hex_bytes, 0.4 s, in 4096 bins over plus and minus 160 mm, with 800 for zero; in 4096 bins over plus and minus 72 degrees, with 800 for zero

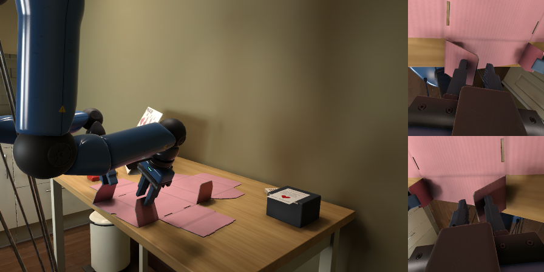R -159 319 844, -36 89 30, 68 46 -57, 30. L -296 319 960, 35 89 -30, 67 -47 -57, 30. Base. Camera 390, 0 16 99, 100 -3 0

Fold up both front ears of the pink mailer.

7FA73599E7EB80C7FAAF98058C899A826806806AE5800800800
